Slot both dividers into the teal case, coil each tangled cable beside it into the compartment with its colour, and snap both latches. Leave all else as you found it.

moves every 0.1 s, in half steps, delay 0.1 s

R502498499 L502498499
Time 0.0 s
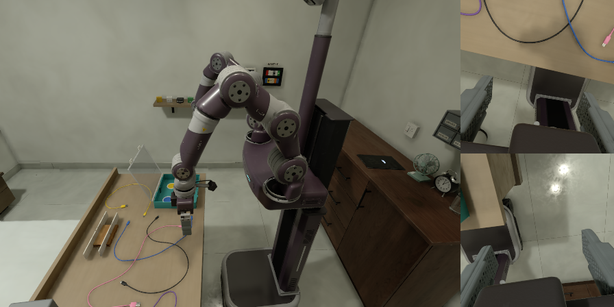C532 R461663542500600500488500599094e493546523 L469654388500600500488500599094e505538394

B500501497
B499503491
B498506482
B498508472
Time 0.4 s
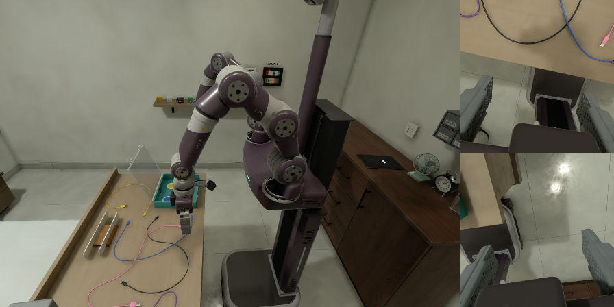C532 R464664543500600500491500600094e495546524 L467654389500600500491500600094e504538395

B497511463
B496514456
B496516448
B496518441
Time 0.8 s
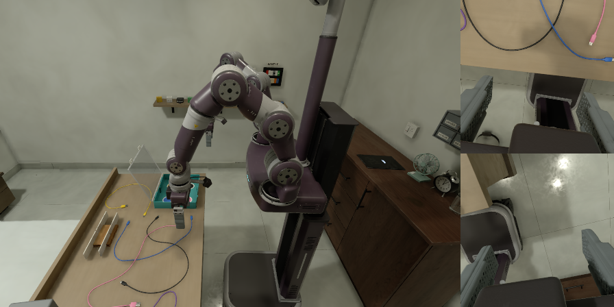C532 R479663549500600500504500600094e507546526 L462654396500600500505500600094e499538397

B495520436
B495522431
B495523426
B494524423
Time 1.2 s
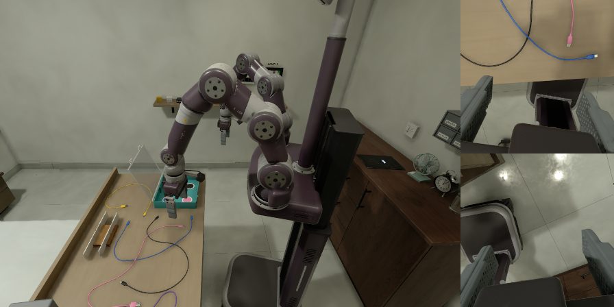C532 R501663554500600500522500598094e522546526 L456654407500600500523500597094e494538400

B494525422
B495525420
B495525419
B494525420
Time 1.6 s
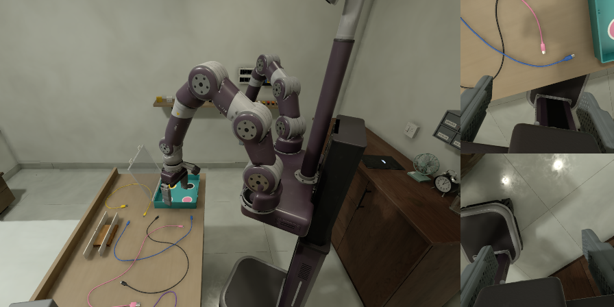C532 R535663554500600500548500588094e550546521 L452654424500600500548500588094e485538408

B494524423
B495522428
B495521432
B495520436
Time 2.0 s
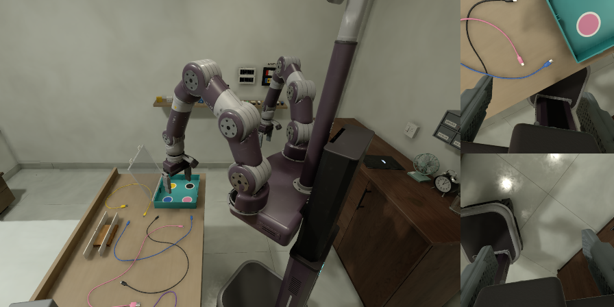C532 R559663547500600500564500577094e565546513 L451654437500600500565500576094e481538414

B496518442
B496515450
B497513458
B497511466
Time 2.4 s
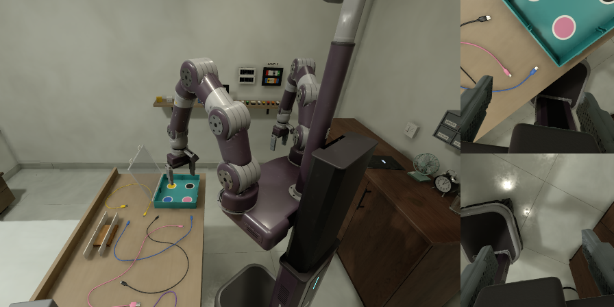C532 R577663539500600500576500565094e578546504 L453654448500600500577500564094e479538421

B498508474
B499505483
hold
hold
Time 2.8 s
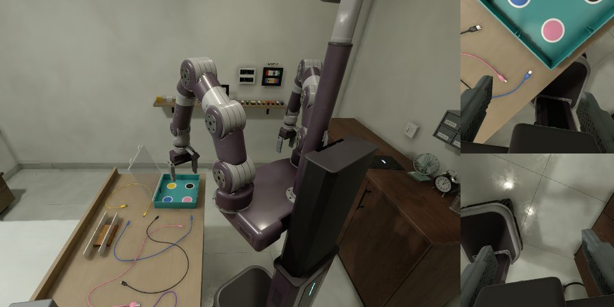C532 R585663534500600500581500559094e584546498 L454654452500600500581500559094e478538424

hold
hold
hold
L476506482500502500460
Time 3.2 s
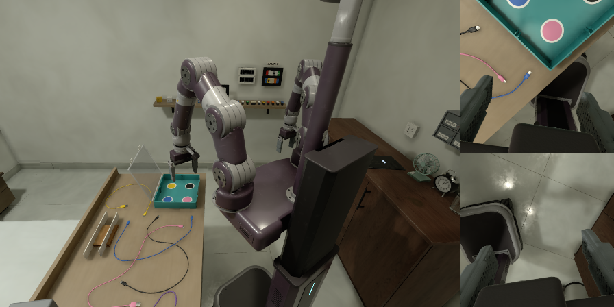C532 R585663535500600500581500559094e584546498 L454654453500600500581500559094e478538424

L449514467500504500460
L427520455502504499460
L412526445500506500468
L406528442500510500500
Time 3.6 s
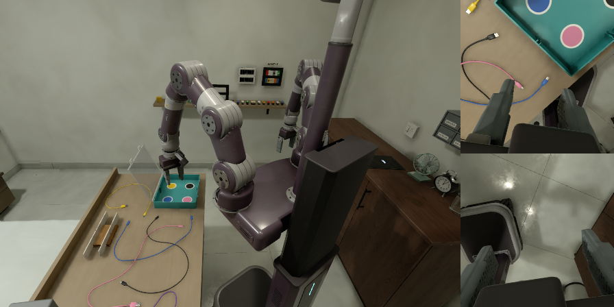C532 R585663535500600500581500559094e584546498 L442658445501600501582499557034e471540422

L405528440501510502500
L405526440499512503500
L406526442499514503500
L406528442499516503500
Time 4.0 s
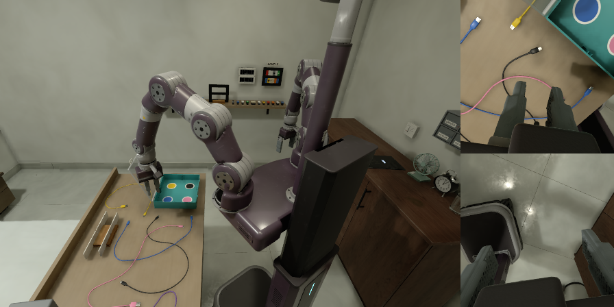C532 R585663534500600500581500559094e584546498 L421664432501600501587499549026e457547416

L407528441499518503500
L405526440499520503500
L403526441499522503500
L407526443499522503500
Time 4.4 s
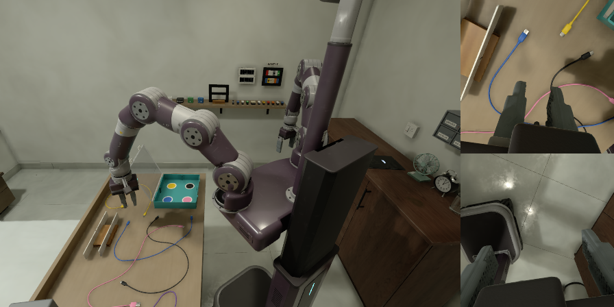C532 R584663534500600500581500559094e584546498 L398671418501600501594499534026e442561406

L406528442499524503500
L406528442499526503500
L408528442499526503500
L423534452499522503500
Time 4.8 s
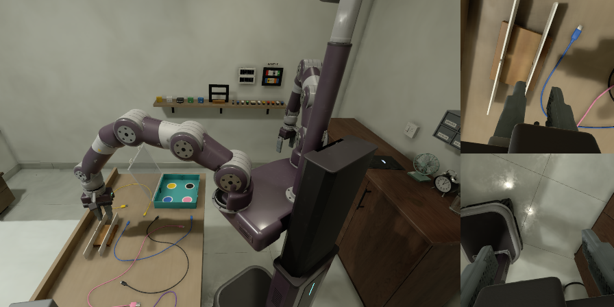C532 R584663534500600500581500559094e584546498 L381676406501600500598499518026e434572400

L445542465499518503500
L471546482
L492544493
L500526500
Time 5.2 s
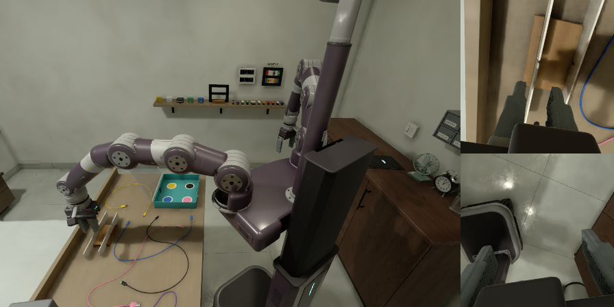C532 R584663534500600500581500559094e584546498 L371686400501600500600499508026e428589396

hold
hold
hold
L502498499
hold
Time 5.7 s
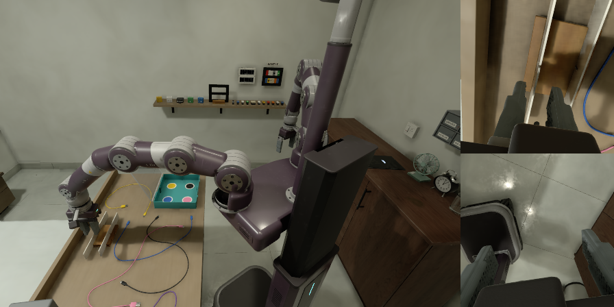C532 R584663534500600500581500559094e584546498 L371688400500600500600500508026e428592396

hold
L503496498
hold
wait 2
L499508503500502500500
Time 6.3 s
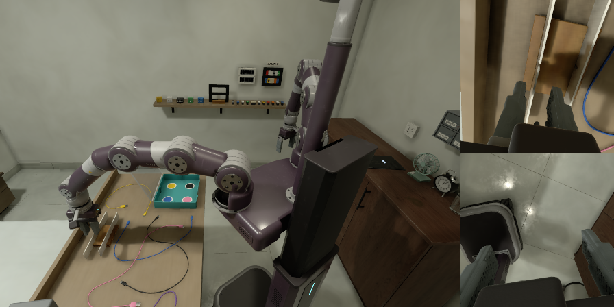C532 R584663534500600500581500559094e584546498 L371688400500600500600500508026e428591396

L499520505
L499526503
L500524500
L502524499
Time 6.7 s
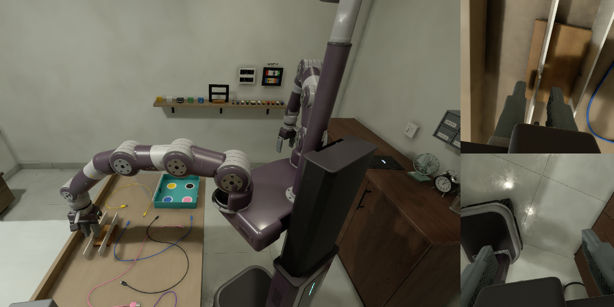C532 R584663534500600500581500559094e584546498 L370693401500600500600500507026e427596396

L502520499
L502510499
hold
hold
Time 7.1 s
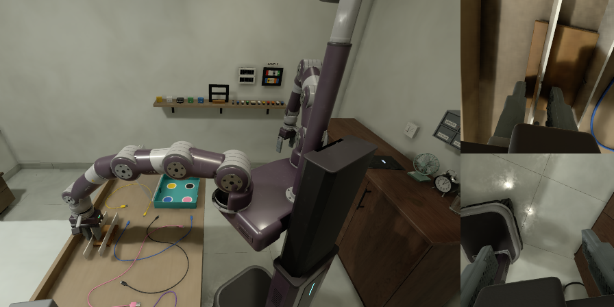C532 R584663534500600500581500559094e584546498 L370697401500600500600500508026e427600396

hold
L502498499500500500474
hold
hold
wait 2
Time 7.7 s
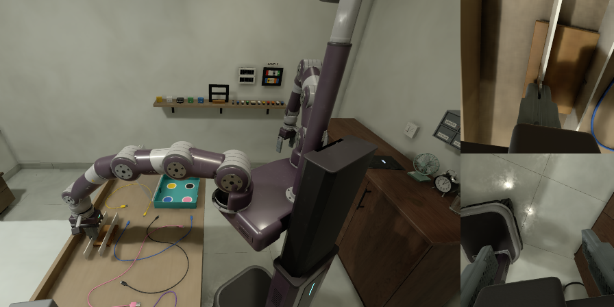C532 R584663534500600500581500559094e584546498 L370697401500600500600500508001e427600396

hold
L503476501
L503454501
L502440499
L509432499502498499500
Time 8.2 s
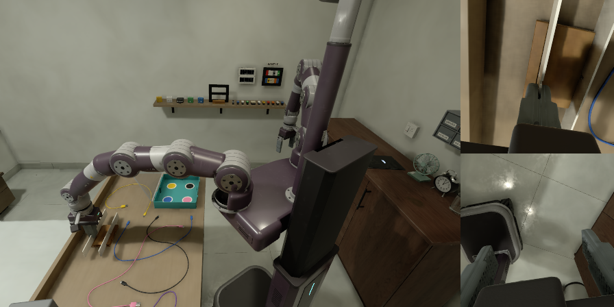C532 R584663534500600500581500559094e584546498 L370692401500600500600500508001e427595396

L535434505502492499500
L565444513500488500500
L591462521500482500500
L606482524499480498500
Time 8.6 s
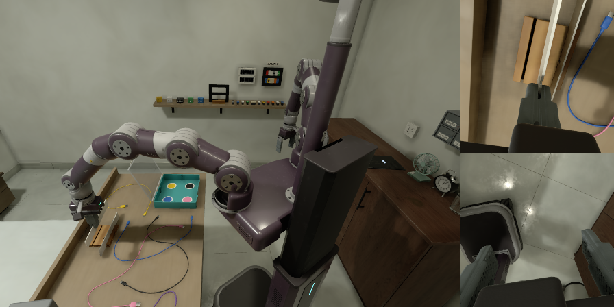C532 R584663534500600500581500559094e584546498 L377679402499600501599500512001e431578397

L614492524499480498500
L613494522501480497500
L611494523501482497500
L614494524501482497500
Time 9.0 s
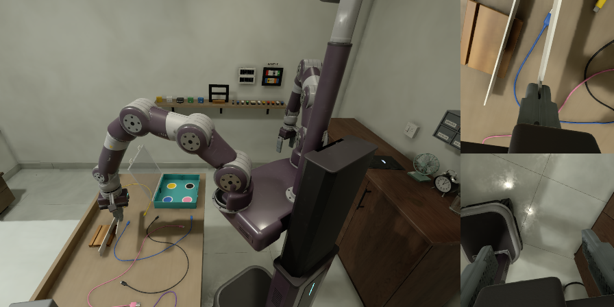C532 R584663534500600500581500559094e584546498 L400676408499600500596501527001e440562401

L614494524501484497500
L612494525499486498500
L609494529499490498500
L605496536
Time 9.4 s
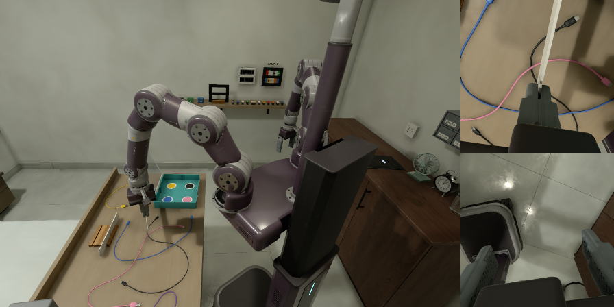C532 R585663534500600500581500559094e584546498 L424675414499600500592501539001e450554406

L592498555501508497500
Re499500498 L574500575502518499500e534494566
L544506592502524499500
L519508605501526497500
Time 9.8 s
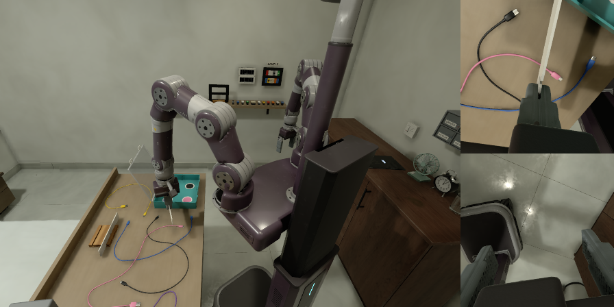C532 R585663534500600500581500559094e584546498 L443675427499600500594501534001e459550418

L503510609501526497500
L493510611502526499500
L488510611502524499500
L489510608502520499500
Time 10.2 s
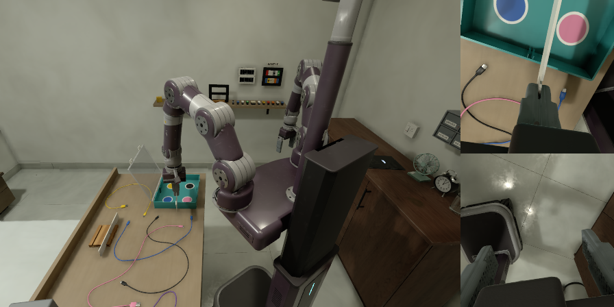C532 R585663535500600500580500559094e584546498 L444677450500600500599500516001e463555432

L491512591503516501500
L490516571503510501500
L488524539
L487528514
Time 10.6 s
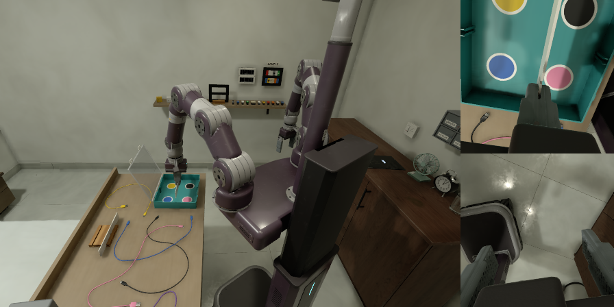C532 R585663535500600500581500559094e584546498 L442680470500600499600500504001e465563442

L491518501
L496506498
hold
hold
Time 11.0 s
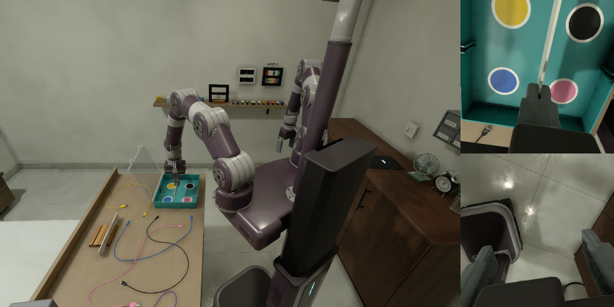C532 R585663534500600500581500559094e584546498 L440684472500600500600500504001e463567444

hold
L499502498
L501508497501500497500
L501510497
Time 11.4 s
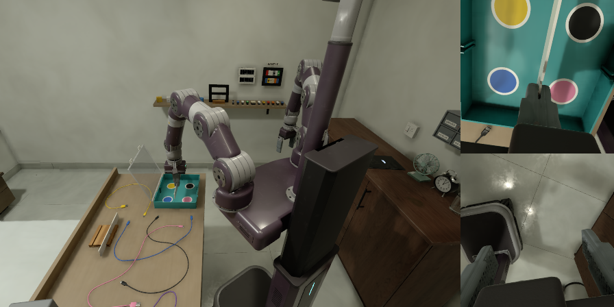C532 R585663535500600500581500559094e584546498 L440684472500600500600500504001e463567444

L501508497
L501508497500502500500
L501508497
L499508498
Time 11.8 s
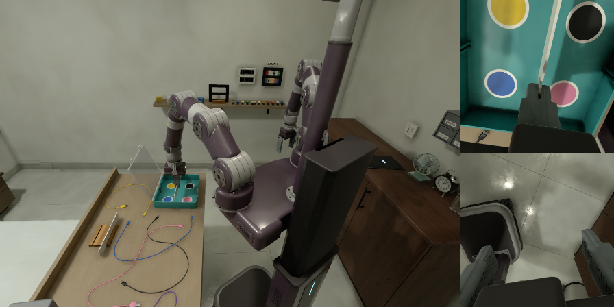C532 R585663535500600500581500559094e584546498 L440687472501600500600499503001e462569444

L499510498
L501510497
L501508497
L501508497
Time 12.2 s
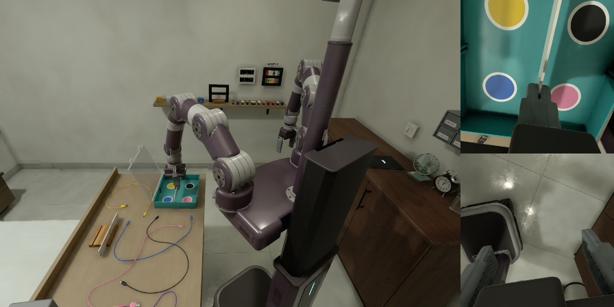C532 R585663535500600500581500559094e584546498 L440689472501600500600499503001e461571445

L501510497
L501510497
L500508500
L500508500502500499500
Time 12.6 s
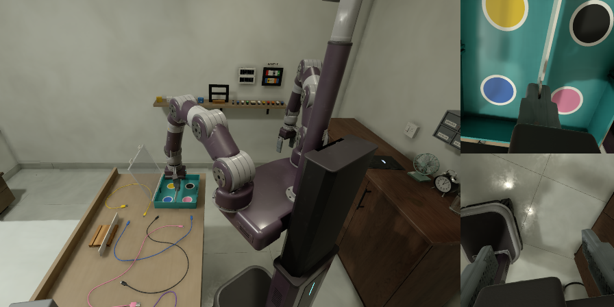C532 R585663535500600500581500559094e584546498 L440691472501600500600499503001e461573445

L501508497
L501508497
L501508497
L501510497
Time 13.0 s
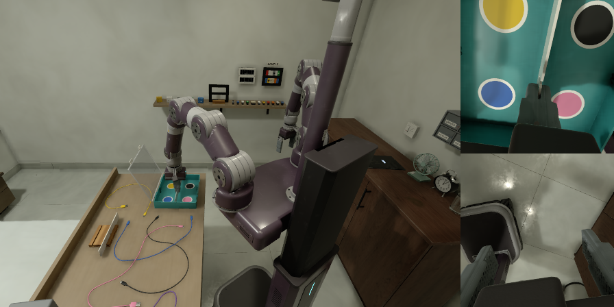C532 R585663535500600500581500559094e584546498 L440694472502600501600498503001e460576446

L499510498
L499508498
L501508497
L501510497
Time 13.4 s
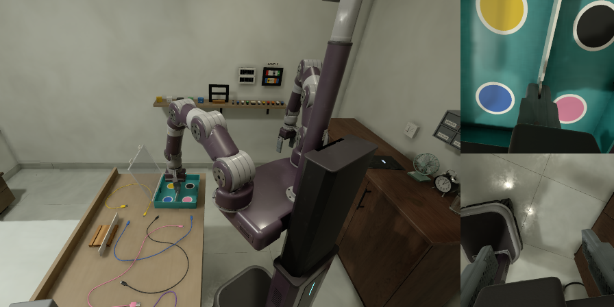C532 R585663535500600500581500559094e584546498 L440696472502600501600498503001e460578446

L501508497
L501506497
L499498498500500500500
hold
